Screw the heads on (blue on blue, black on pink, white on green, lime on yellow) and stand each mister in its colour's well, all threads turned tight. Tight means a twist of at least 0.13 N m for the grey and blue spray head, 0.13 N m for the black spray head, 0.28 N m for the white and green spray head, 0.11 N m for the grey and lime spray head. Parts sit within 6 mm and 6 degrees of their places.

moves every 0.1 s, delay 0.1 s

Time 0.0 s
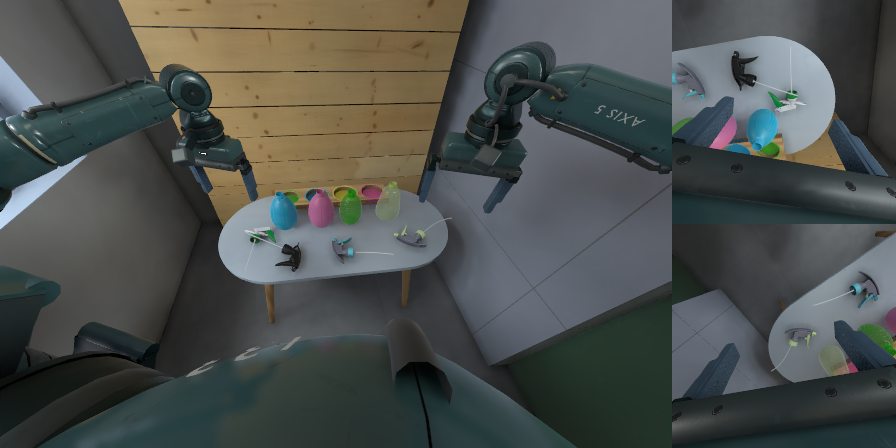C547 R562574336500600500403500525110e612531281 L443584356500600501403500526110e391540302

hold
B504501495
B514502481
B527503463
B537504448
B543505441
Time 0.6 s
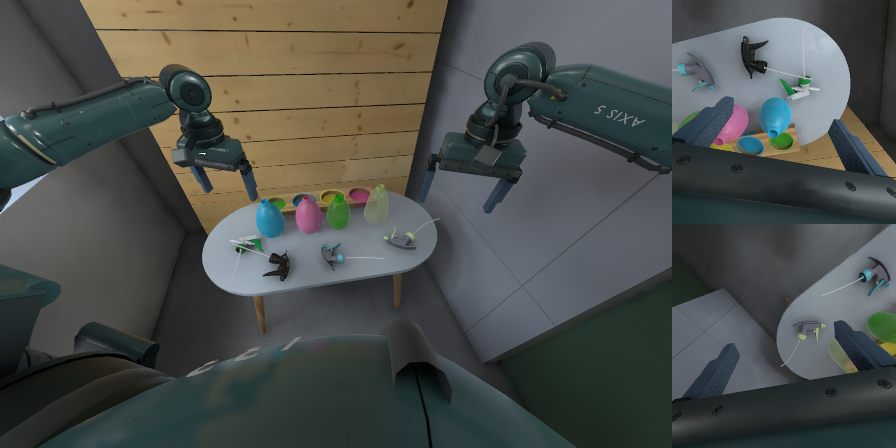C547 R562574336500600500403500525110e612531281 L443584356500600501403500526110e391540302

B544505439
B539504445
B529503458
B517502475
hold
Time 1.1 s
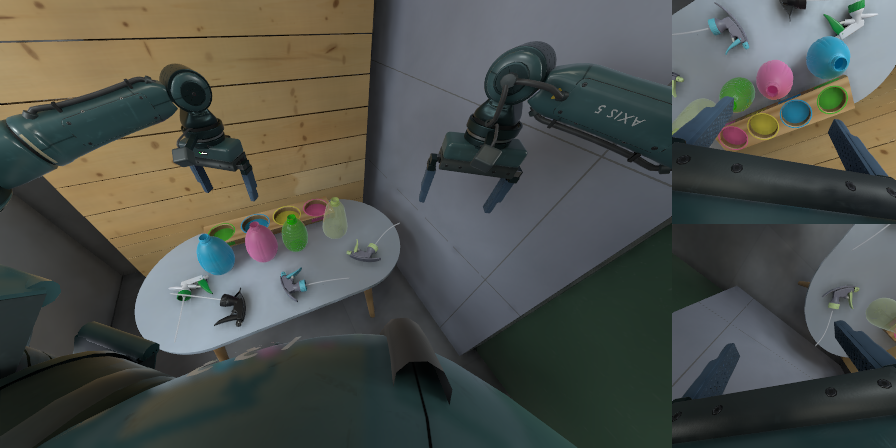C547 R562575336500600500403500525110e612531281 L443584356500600500403500526110e391540301

hold
hold
hold
hold
R499501502501503503495 L504502500501504501495
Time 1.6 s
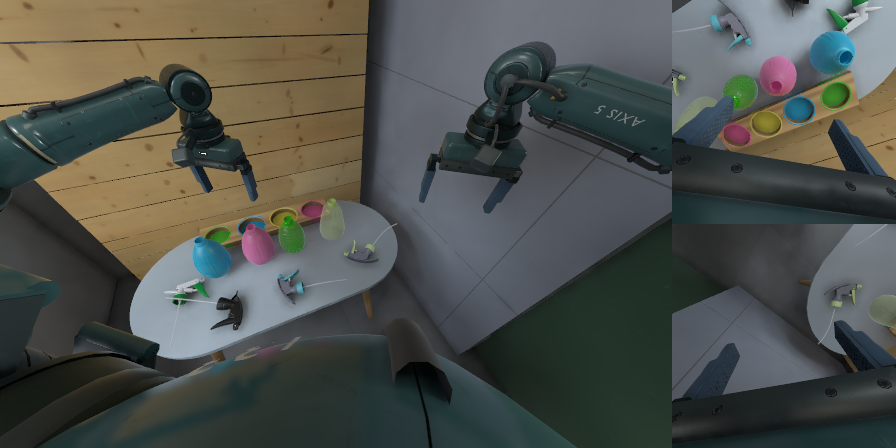C547 R562574336500600500403500525110e612531281 L443584356500600501403500526110e391540302

R499503504502507506500 L509505501502510501500
R498506506503513511500 L517510501503518502500
R496508509504518516495 L523513501505525503495
R497509511504523520500 L529516502506531504500
R496509513503526523495 L532518502506536505495
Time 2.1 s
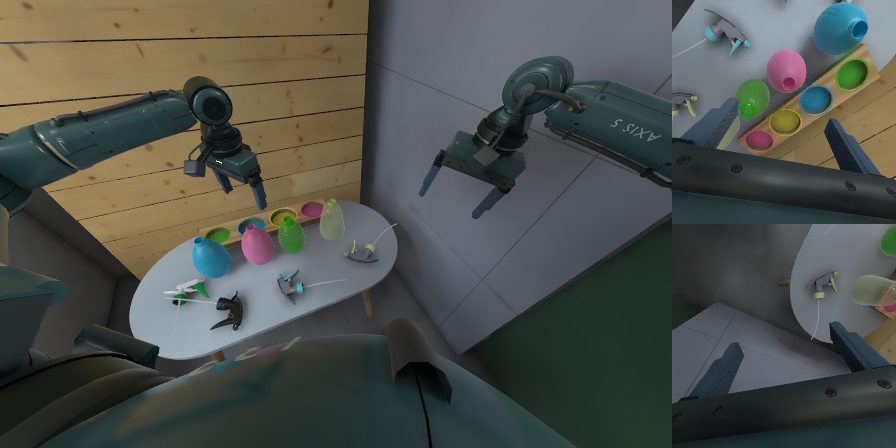C547 R561578340477597509417475550100e618538276 L453590357496600509420492560100e395542306

R496510514502527524500 L534519502506538506500
R497509514501528525495 L535519502507538506495e519503516
R497508514500528525500 L534518502507537506500
R498508514499527525500 L533517502506537507495
R498508513498526525500 L533518502506538508500
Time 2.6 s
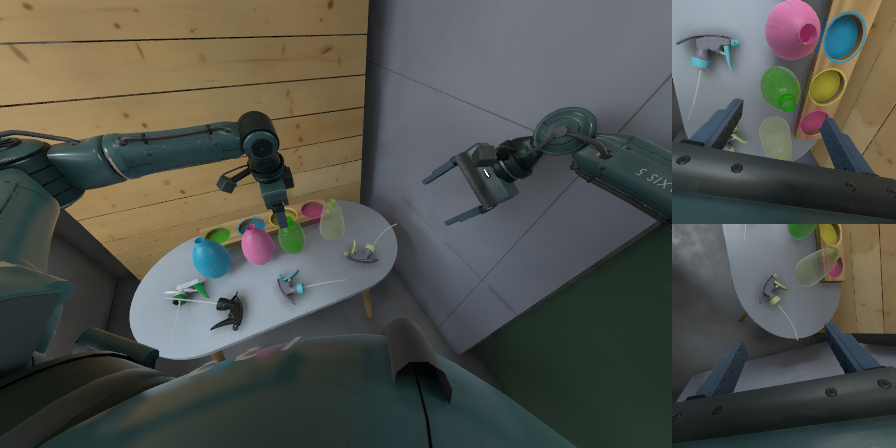C547 R559583348445578531472448581090e625550266 L472600358495597524482476595085e405545315

R499507513497526525500 L534517503506537507495
R499506514497526526500 L533517502506537508500
R500506514497525526500e505515484 L532517502507537508495e520503511
R500507513496524527500 L533517502507537508500e520503510
R500507513496524528500 L534517502508537509495e522504510
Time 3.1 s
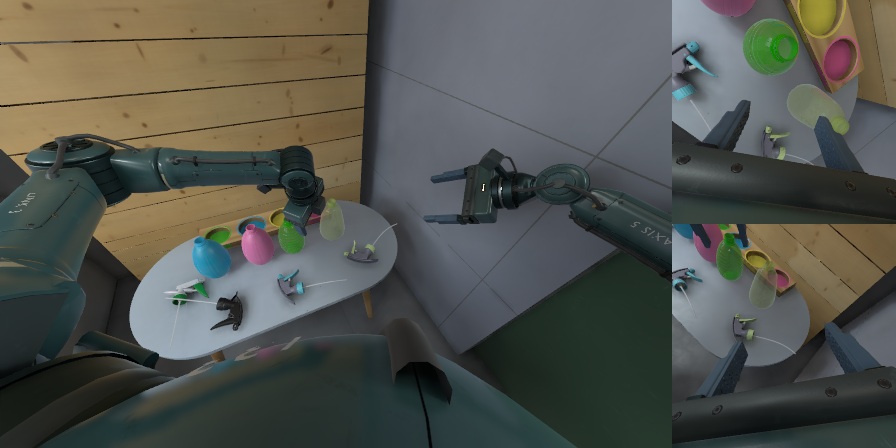C547 R558586356434550556538457582090e628560257 L491609359502593537552467579075e417548321

R502507514496524527500 L534517501508537509500e522504509
R503505513497523526500 L532515501508536509495e521502508
R502505511498519522500 L528514501508531508500
R501504508498514517500e498506499 L525512501507527506495
R500502506499511515500e493521495 L524512501507526506500
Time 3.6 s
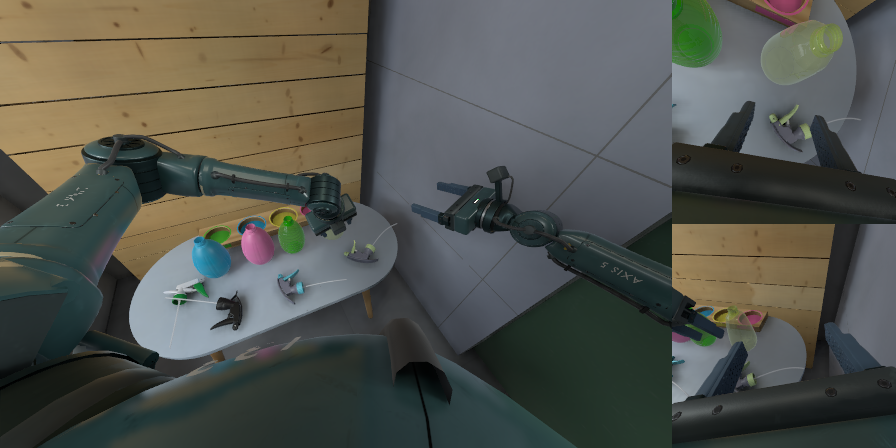C547 R560589362443526578578488561090e628565255 L508618360513588546592472527060e428549325

R501502505499509512500e489532492 L528514501508530508495
R502503504499507509500e489530492 L532516500510534509500
R502501502 L533516500512535509495
R501500501500501501500 L532516500512534508500
L527516500510528507500
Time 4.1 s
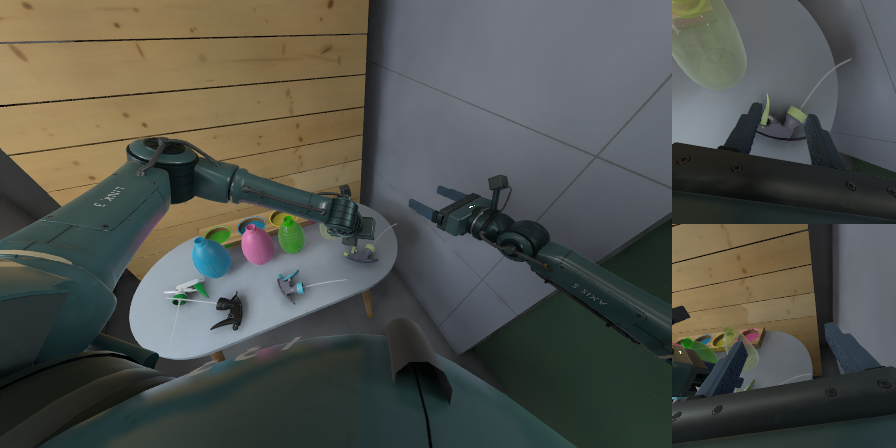C547 R560590364448520583585500553090e624575252 L525626360529582550592490463050e440551328

L521515500508522505500
L514512500506515503500
L507509500503508502500
L503505500501503501500
hold
